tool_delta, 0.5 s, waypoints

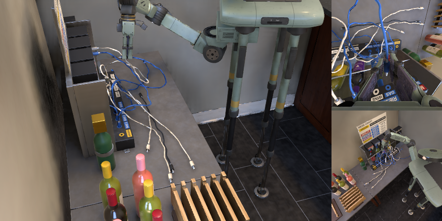R -195 782 1392, -9 94 -32, 20 -30 -93, 14. Base. Camera 1924, -2 62 78, 100 3 0

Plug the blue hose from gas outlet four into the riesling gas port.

R415503537499515493486 B500500500
